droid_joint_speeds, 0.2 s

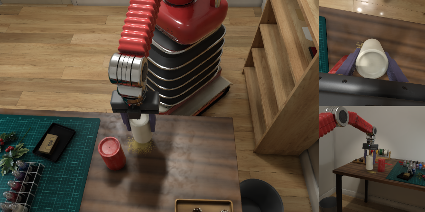R joints -37 57 49 0 74 -8, 620 453 94, -1 -1 -100, -71 70 0, 65. Camera 812 810 799, -34 -45 -83, -76 65 -4

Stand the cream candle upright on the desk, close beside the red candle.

[0.25, 0.13, -0.23, 0.00, 0.11, -0.25, 0.57]
